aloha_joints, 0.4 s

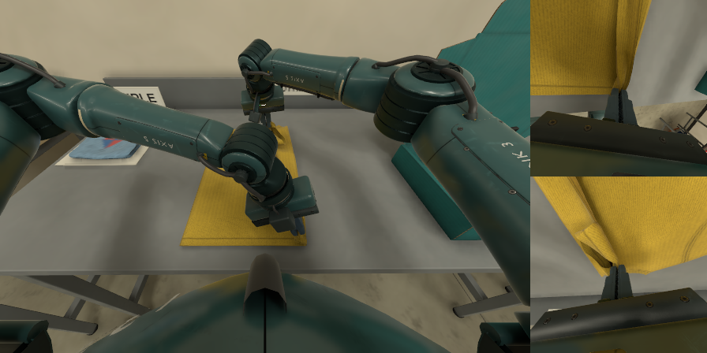R joints 100 -1 -98 51 -100 80 -129, 640 -4 87, 40 -11 -91, -2 99 -13, 2. L joints 102 19 -99 123 -90 57 -75, 298 -65 44, 1 -40 -92, 0 -92 40, 3. Torso joints 290. Base. Head 0 45. Camera 110 0 380, 71 0 -71, 0 -100 0
[1.780, 0.332, -1.722, 2.154, -1.563, 0.995, -1.301, 0.03, 1.740, -0.014, -1.711, 0.899, -1.744, 1.403, -2.250, 0.02, 0.290, 0.000, 0.000, 0.000, -0.001, 0.787]

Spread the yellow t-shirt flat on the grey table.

[1.731, 0.412, -1.747, 2.213, -1.653, 0.918, -1.301, 0.01, 1.685, -0.089, -1.760, 0.870, -1.809, 1.339, -2.179, 0.00, 0.290, 0.000, 0.000, 0.000, -0.001, 0.787]
